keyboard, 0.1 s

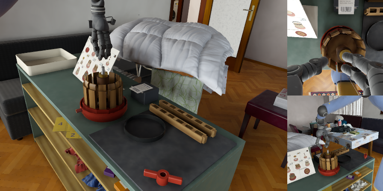R -186 311 984, 2 100 -2, 60 -3 -80, 30, tips 0 -27 177, 15 25 178, -15 25 178. Base. Camera 600, 3 47 88, 100 -6 0

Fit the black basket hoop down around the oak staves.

> d18 f3 s15 z46 thumb 0 -8 0 index 0 9 0 middle 0 9 0
